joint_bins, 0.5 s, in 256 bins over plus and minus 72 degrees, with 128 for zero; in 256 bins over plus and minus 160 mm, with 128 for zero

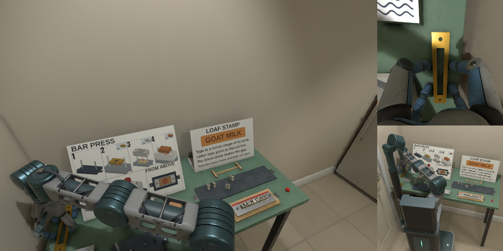R joints 21 -71 75 16 11 89 3, 577 351 798, 0 0 -100, 80 60 0, 65, tips 0 -42 158, 42 0 157, 0 42 158, -43 0 158. Torso joints 482. Base. Camera 19 120 1476, 74 -41 -53, -48 -88 0

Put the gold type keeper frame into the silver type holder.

128 128 129 127 128 128 128 86 128 133 128 124 128 128 128 124 128 133 128 128 128 128 128 128
